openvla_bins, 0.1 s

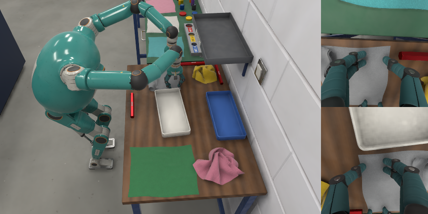R 82 -132 1512, 1 68 73, -100 5 -4, 38, tips 0 -28 145, 12 27 146, -12 27 147. L 69 -276 1645, 1 67 74, 100 -4 3, 37, tips 0 28 145, 12 -27 147, -12 -27 147. Base. Camera 1045, -1 -68 -74

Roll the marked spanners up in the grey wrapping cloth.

128 129 129 128 128 128 77 128 128 128 128 128 128 128 128 128 128 129 129 128 128 128 76 128 128 128 128 128 128 128 128 128 128 128 128
